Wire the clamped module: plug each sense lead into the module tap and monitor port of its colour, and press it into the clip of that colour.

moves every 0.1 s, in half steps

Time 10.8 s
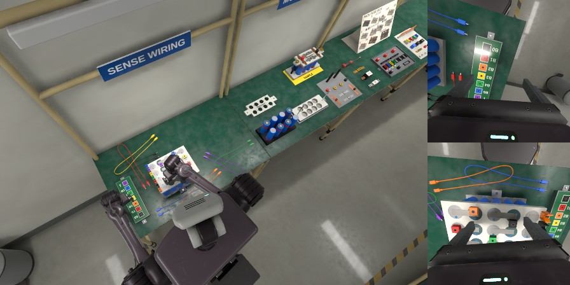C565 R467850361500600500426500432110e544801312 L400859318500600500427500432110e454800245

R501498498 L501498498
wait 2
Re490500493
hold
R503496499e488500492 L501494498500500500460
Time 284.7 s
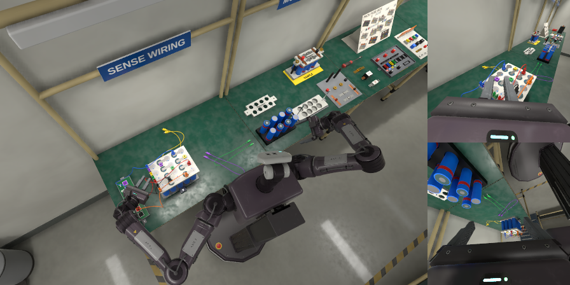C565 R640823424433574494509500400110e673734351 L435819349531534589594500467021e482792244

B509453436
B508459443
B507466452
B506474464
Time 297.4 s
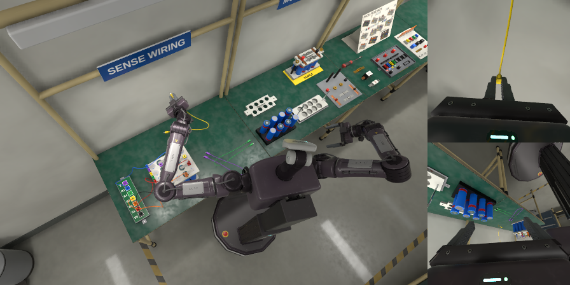C565 R682823420433574509487500401110e698734341 L460791458465528590422545456011e463785324

L532368483518504538500
L531370482513498539500
L528382482508496539500
L523396484506494535500
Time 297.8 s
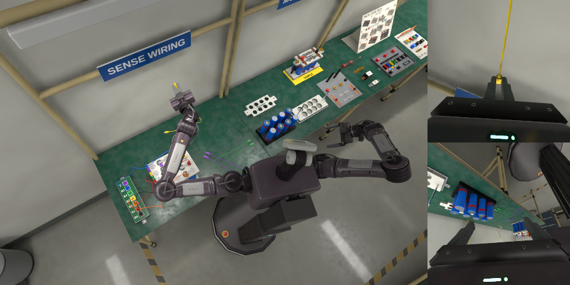C565 R682823420433574509487500401110e698734342 L466767455460511591413527459011e463784325

L518420488506496528500
L513446492505496518500
L506472494503498509500
hold
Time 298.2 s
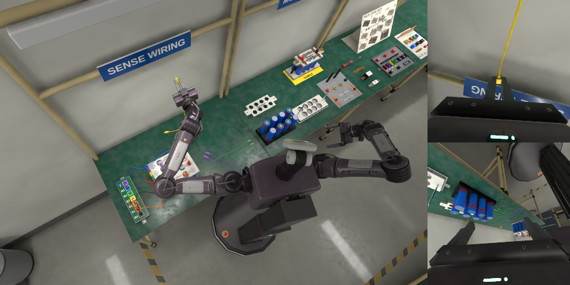C565 R682823420433574509487500401110e698734341 L469754453457502590411515457011e463783329

hold
L499500497
hold
hold
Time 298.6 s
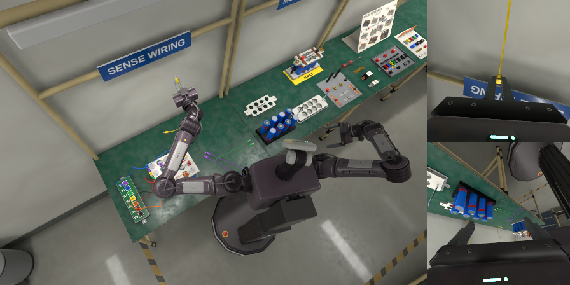C565 R682823420433574509487500401110e698734341 L469754453457502590411515457011e463783329

hold
hold
hold
hold
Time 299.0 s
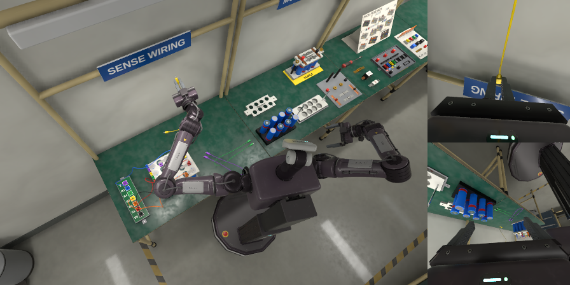C565 R682823420433574509487500401110e698734341 L468754453457502590411515457011e463783329

hold
hold
hold
hold
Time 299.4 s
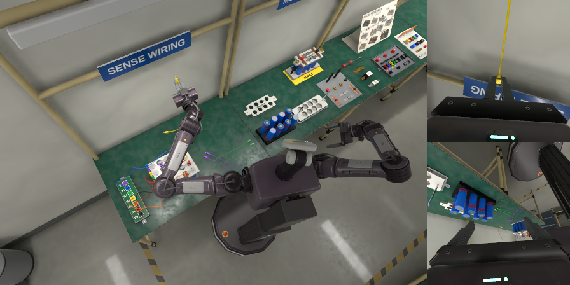C565 R682823420433574509487500401110e698734341 L468754453457502590411515457011e463783329

hold
hold
hold
hold
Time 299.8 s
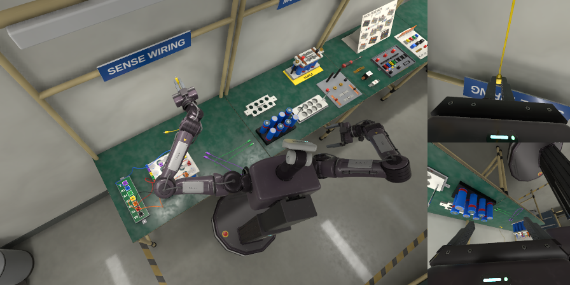C565 R682823420433574509487500401110e698734341 L468754453457502590411515457011e463783329

hold
hold
hold
hold
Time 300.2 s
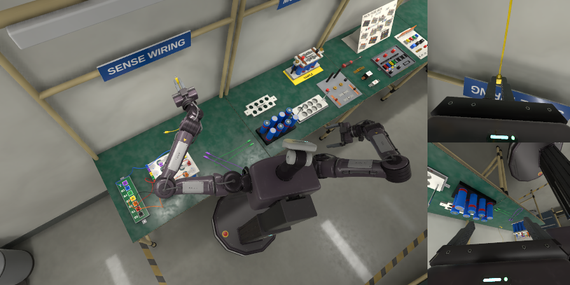C565 R682823420433574509487500401110e698734341 L468754453457502590411515457011e463783329

hold
hold
hold
hold
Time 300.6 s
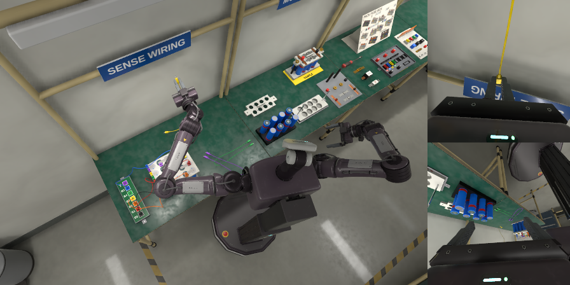C565 R682823420433574509487500401110e698734341 L468754453457502590411515457011e463783329

hold
hold
B500504503
B502513512
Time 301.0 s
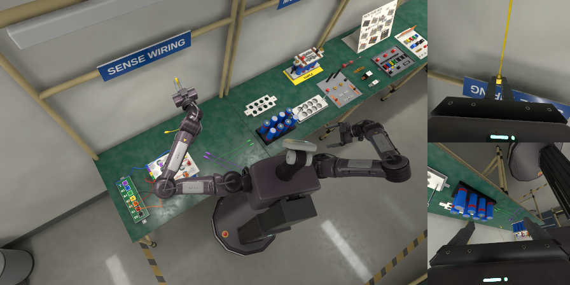C565 R681823420433574508488500401110e697734342 L468754452456502590411515456011e462783328

B503526523
B504539533
B505549541
B506556548
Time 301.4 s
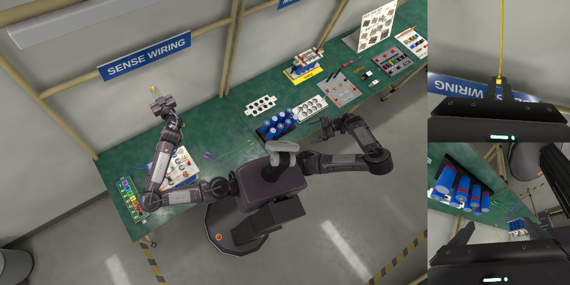C565 R657823425433574502497500400110e681734349 L442754439448502585416515448011e448783314

B505559551
B505559551
B505555548
B504550544
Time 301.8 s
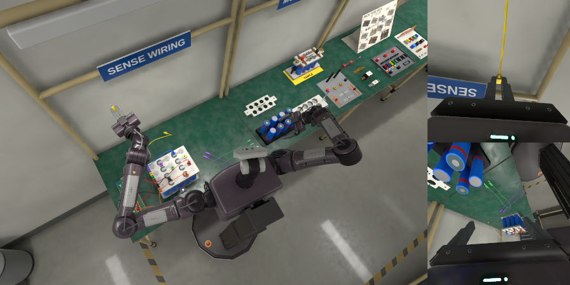C565 R611823429434574491514500401110e652734358 L397754405435502576425515435011e427783287

B504542537
B503531527
L509496501 B502518516
hold
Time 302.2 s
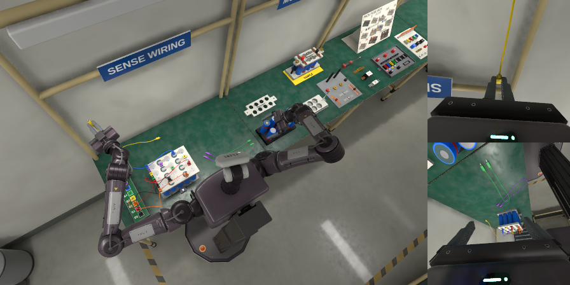C565 R592823428435574486521500402110e635734361 L379755389429502571430515430011e417783271

hold
hold
hold
hold
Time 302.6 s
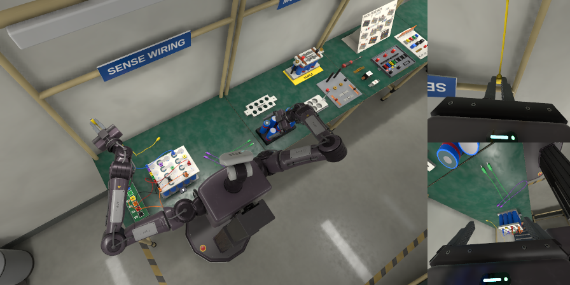C565 R594823429434574486521500402110e635734361 L382754390429502571430515430011e417783271

hold
hold
hold
hold
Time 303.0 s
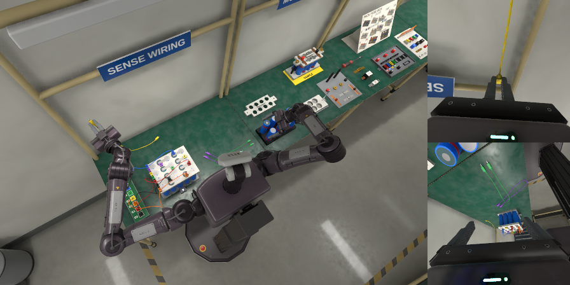C565 R593823429434574486521500402110e635734361 L381754390429502571430515430011e417783271

hold
hold
L500506493492504505500
L503516488482506512500
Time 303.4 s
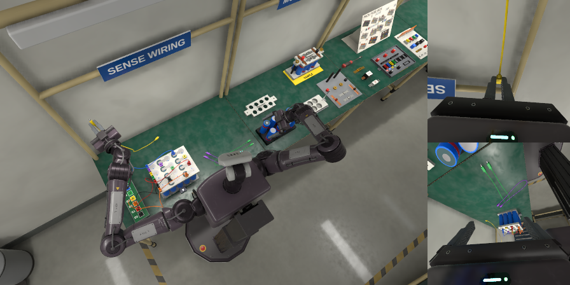C565 R594823429434574486521500402110e635734360 L381755389431503572429510431011e417783270

L506526480471510519500
L507536474460514524500
L508544469452518531500
L508550465447520535500
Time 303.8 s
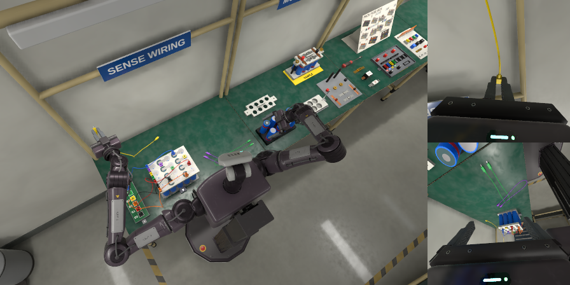C565 R594823429434574486521500402110e635734360 L383764384437513577423474442011e422784262

L508554465445522538500
L508556465445524538500
L509554463449528538500
L509552463452532541500
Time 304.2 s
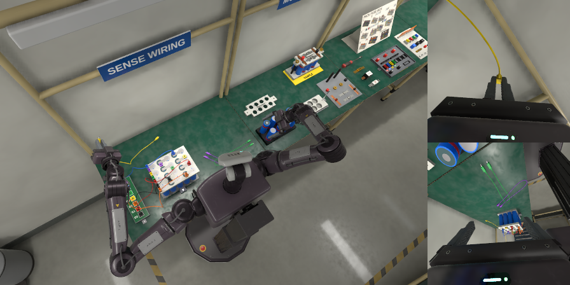C565 R594823429434574486521500402110e635734361 L384776376447528580429434475011e429785253

L511552464454536542500e534506462
L511552464457538541500e530508469
L509552463458538542500
L509554463458540542500
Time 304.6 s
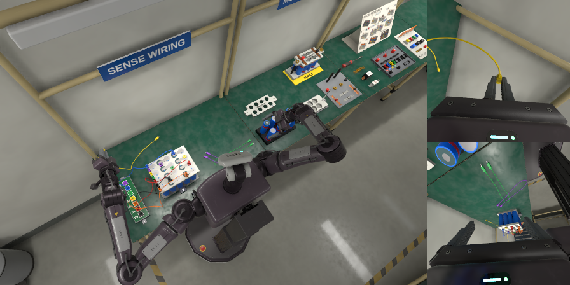C565 R594823429434574486521500402110e635735361 L387788369460540583453414518011e436786245

L511554464463542543500
L511552464469546544500
L511552462472548544500
L511552462475550543500
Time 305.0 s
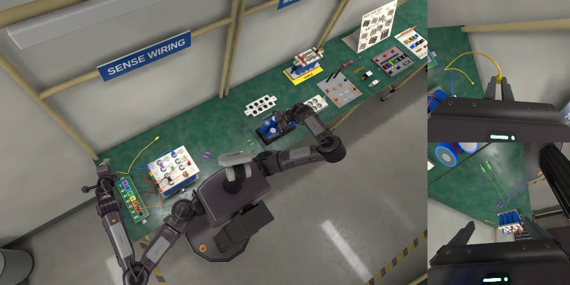C565 R594823429434574486521500402110e635735361 L389800361474549584494413549011e443784240

L511552464476552544500e518490490
L511552464476552544500e512488493
L511552462482552543500e514486490
L513550461489554543500
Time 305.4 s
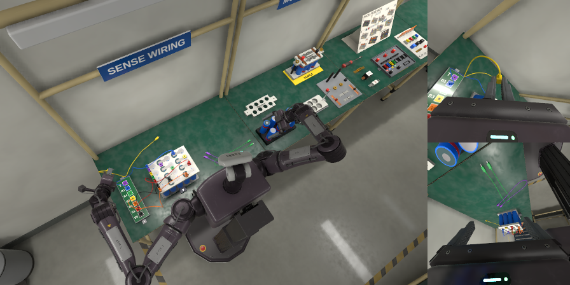C565 R593823429434574486521500402110e635735361 L391812353491555583542427554011e447781238

L512548463493556543500
L511550462493558543500
L512552463496558543500
L512552463499558542500
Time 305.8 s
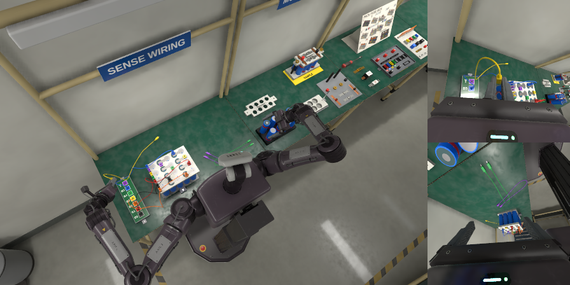C565 R594823429434574486521500402110e635734361 L393823345508558581581448529011e448776238

L512550463506558542500
L512548463512556541500
L512548463514556540500e482482517
L512548463516556539500e475486520
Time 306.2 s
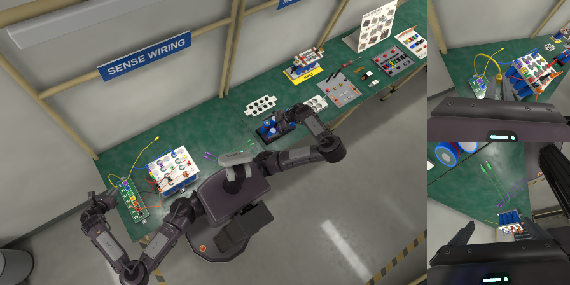C565 R594823429434574486521500402110e635735361 L396834337525556579596476486011e445771241

L511554464515552536500
L511564469513546532500
L507592478509534523500
L504616486506520516500
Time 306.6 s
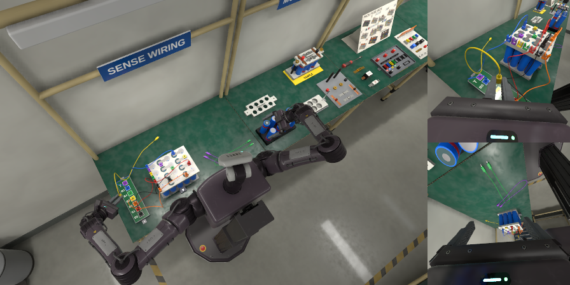C565 R594823429434574486521500402110e635735361 L397852331538556574590497456011e437770247

L503618492503510509500
L500604496
L502580497
L503554499
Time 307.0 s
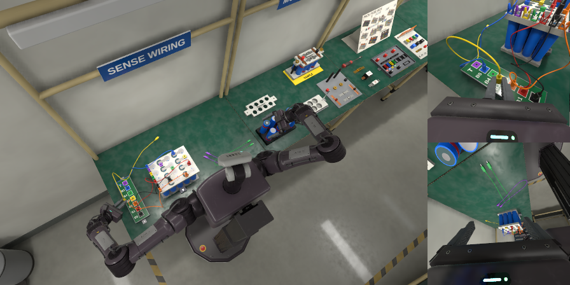C565 R593823429434574486521500402110e635735361 L397871331538556574589500454011e429778253

L503526499
hold
hold
L503498499
L504500500
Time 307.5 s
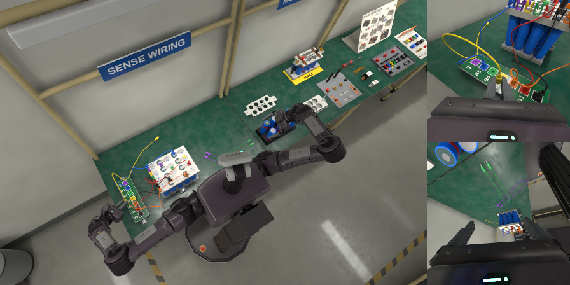C565 R594823429434574486521500402110e635735361 L397875331538556574589500454011e428779254

L518502512
L534506522
L531514522
L521518516
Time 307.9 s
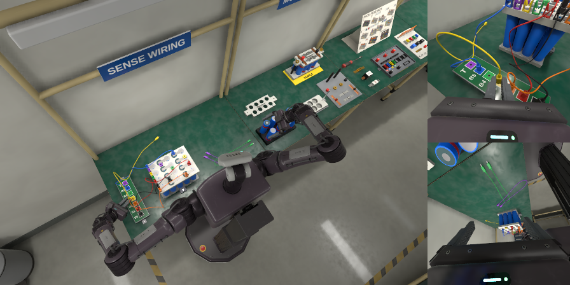C565 R594823429434574486521500402110e635735361 L402877334538556574589500454011e428779254

L512518510
L507518507
L505520503
L503524499
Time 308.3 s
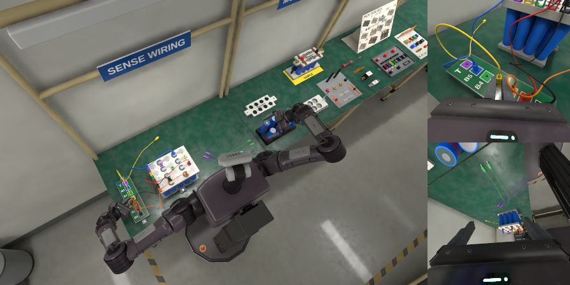C565 R593823429434574486521500402110e635735361 L404881336538556574589500454011e426781256

L503526499
L502530497
L501526498
hold
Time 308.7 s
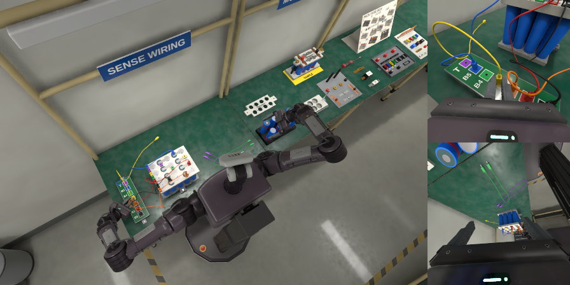C565 R594823429434574486521500402110e635734361 L404883336538554575589501454011e425783258

hold
hold
L501510498
L501498498
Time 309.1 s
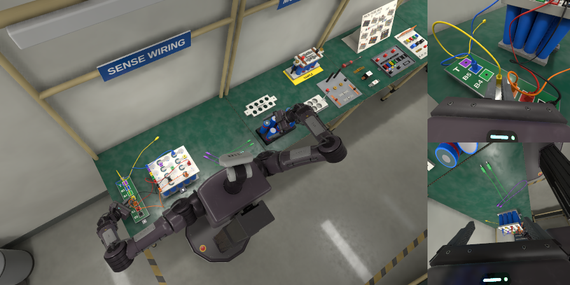C565 R594823429434574486521500402110e635735361 L404883336538555574589500454011e425783258

L501494498
hold
hold
hold
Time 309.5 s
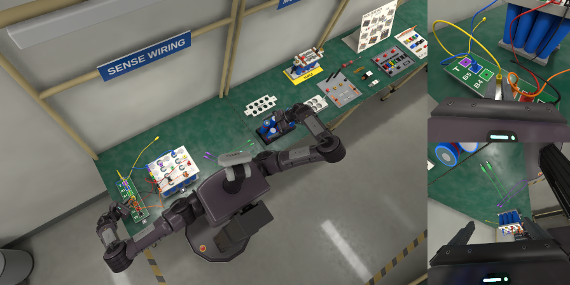C565 R593823429434574486521500402110e635735361 L404883336538556573589500454011e425782257

L501496498
L501500498503500499510
L501500498501500498507
L501500498500500500500
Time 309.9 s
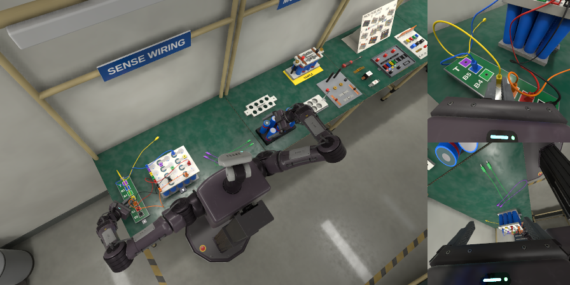C565 R594823429434574486521500402110e635735361 L404883336538556574589500454011e425782257

hold
L500496496e503506495
L493476481498498499500
L483450468498496496503
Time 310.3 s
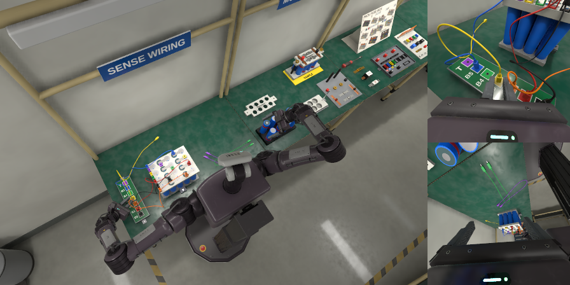C565 R593823429434574486521500402110e635734361 L403880334538556574589499455018e427782255

L485422471490490486500
L492398490482480472500
L501384517475472462500
L511380543470466454500
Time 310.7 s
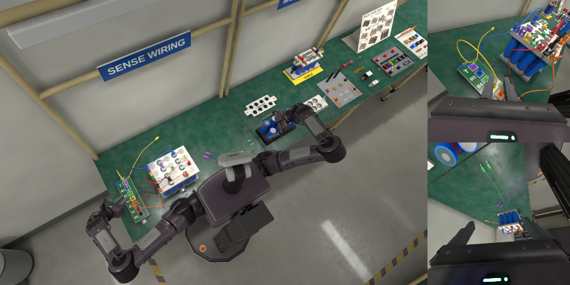C565 R593823429434574486521500402110e635735361 L401857334538559572592473473021e434774249

L516382556468462451500e518498483
L518390561468462451500e503514495
L523424579468460451500
L529462602466460449500
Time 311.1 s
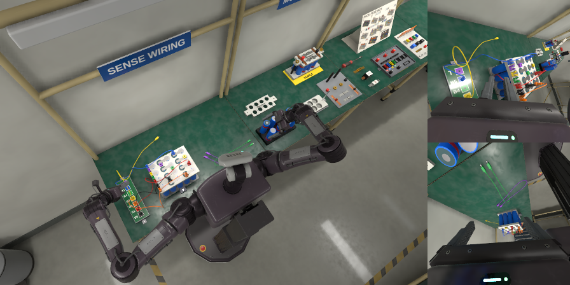C565 R594823429434574486521500402110e635735361 L406838350540562568578438511021e435775248

L532484620467458452500
L533496626466456454500
L535500627466456454500
L533500626466456454500
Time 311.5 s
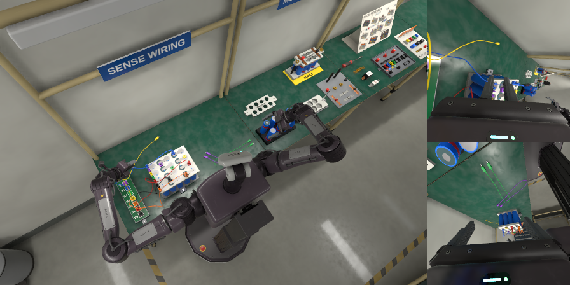C565 R593823429434574486521500402110e635734361 L412837378541565564543424550021e422785262

L533498626464456456500
L536500625464456456500
L536500625466456457500
L534502624466456457500
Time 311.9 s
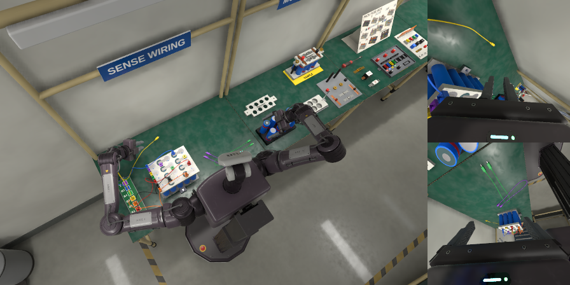C565 R593823429434574486521500402110e635734360 L420837406543568560497435576021e412794289

L532516616463454457500e493520629
L530536605462454459500
L523572582464452460500
L518602561465452463500
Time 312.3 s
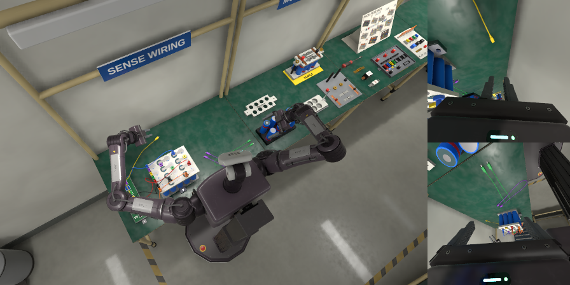C565 R594823429434574486521500402110e635734360 L425849428544570555453466581021e412799314

L513610549466456464500
L512604544468460468500
L510594533476468475500
L508582524481476481500
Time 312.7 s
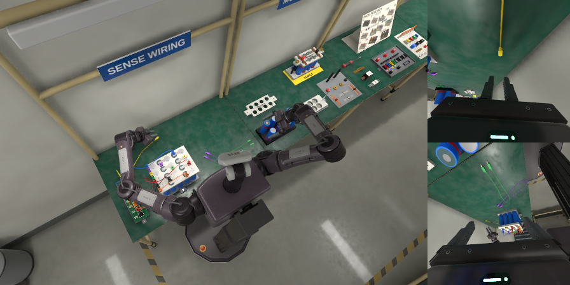C565 R594823429434574486521500402110e635734360 L428869436546572552429493571021e418808329

L504566512490484489500
L501548503498494496500
L499526497
hold
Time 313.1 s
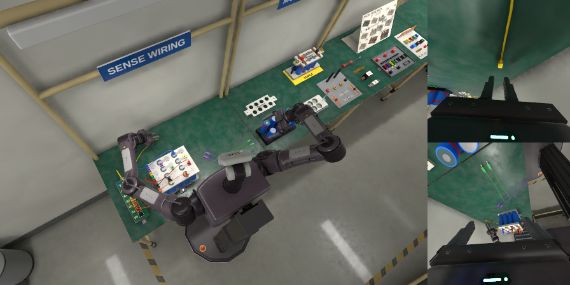C565 R594823429434574486521500402110e635734360 L428880438546572552425501566021e422812333

hold
L499498497
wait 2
L499498497
L498498496
hold
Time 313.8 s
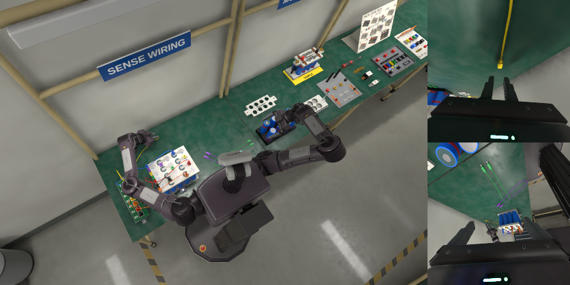C565 R594823429434574486521500402110e635734360 L428880438546572552425500566021e422812333

hold
hold
L499514497
L498528496
L499534497
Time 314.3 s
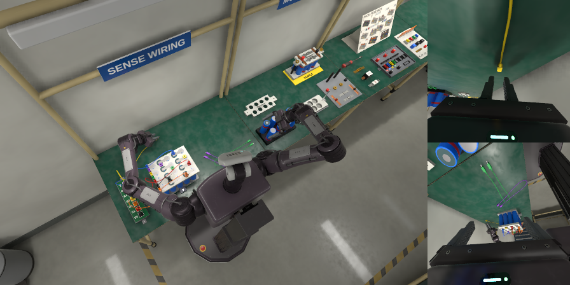C565 R594823429434574486521500402110e635734360 L428883438546572552425500566021e423813334

L499530497
L499526497
L499520497500498500479
L502510497
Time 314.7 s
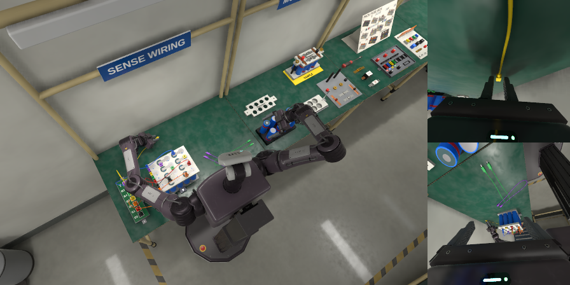C565 R594823429434574486521500402110e635734360 L428889438546572552425500566021e425815336

hold
L499498497
hold
hold
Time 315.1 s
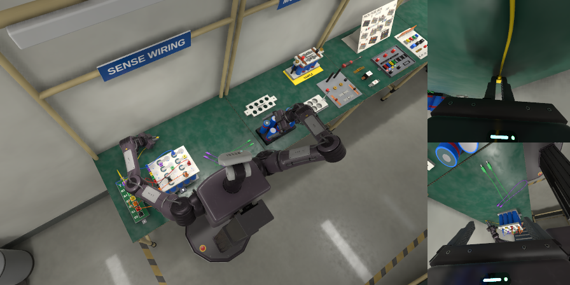C565 R594823429434574486521500402110e635734360 L428890438546572552424500565011e425816336

L499494497
L499468497
L499438497
L499402497
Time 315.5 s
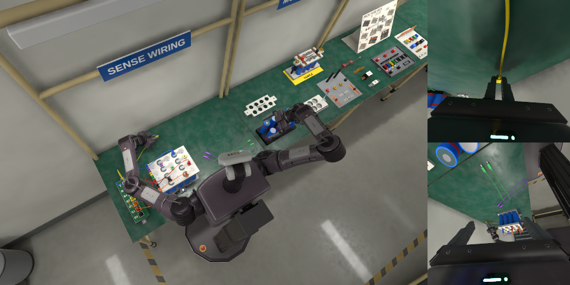C565 R594823429434574486521500402110e635734360 L427883438545572553424500565011e423814334

L496378495504500498500
L487366494513498494500e472462463
L478366490523496491500e472470448
L464368486535494487500
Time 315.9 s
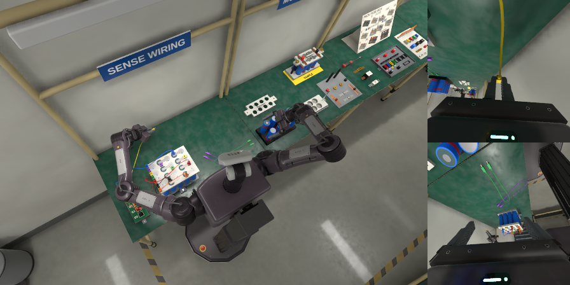C565 R594823429434574486521500402110e635734360 L425856437547565560423497564011e416806325

L453372484544492483500
L445370481548490481500
L444370480551490480500
L442370479550490482500
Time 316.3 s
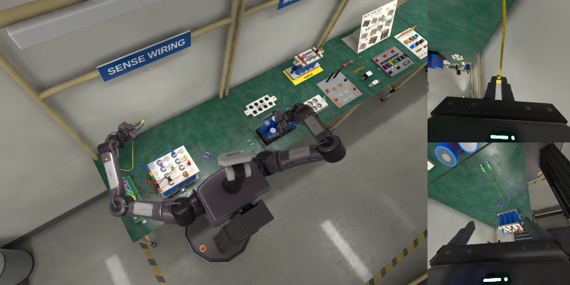C565 R594823429434574486521500402110e635734360 L413827434548535580418487555011e413808309

L443372477545490482500
L443374477536492485500
L441376476526494489500
L443376475516494494500
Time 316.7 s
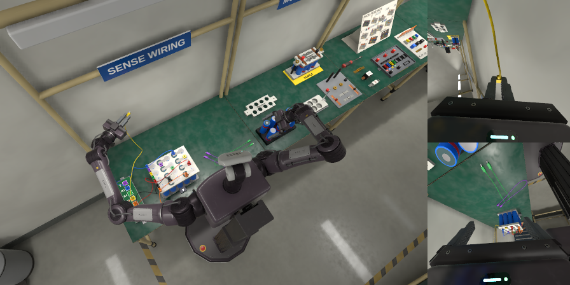C565 R594823429434574486521500402110e635734360 L400800429545507589413482546011e413807303

L444380473507496497500
L444380473503496499500
L445384474503496499500
L450392477
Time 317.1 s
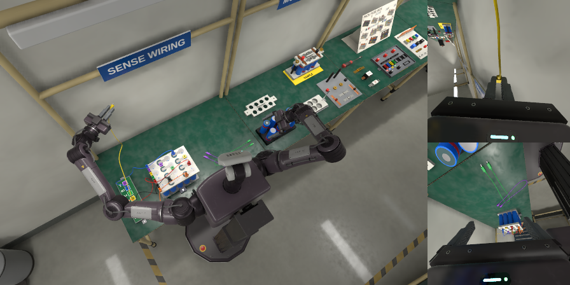C565 R594823429434574486521500402110e635734360 L388774424542502591411482542011e411794307

L456404479501498498500
L466424483
L477448488500498500500
L490472493500498500500
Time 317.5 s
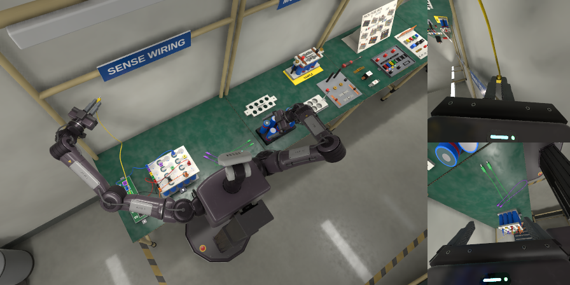C565 R594823429434574486521500402110e635734360 L380758420542502591411482541011e411779313

L498490496
hold
hold
hold
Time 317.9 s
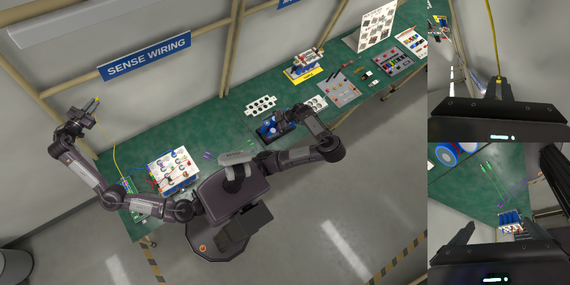C565 R593823429434574486521500402110e635734360 L379757420541502591410483541011e411778313

hold
L506500499
L507500497
hold
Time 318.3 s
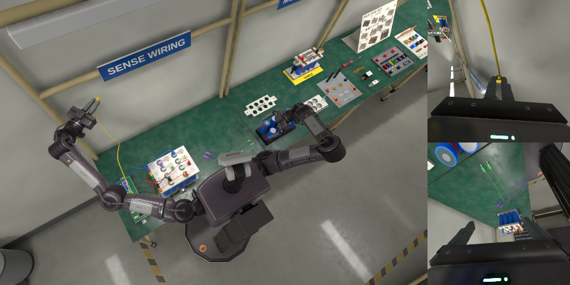C565 R594823429434574486521500402110e635734360 L379757420541502591410483541011e411779313

L504498498
hold
hold
B499500502
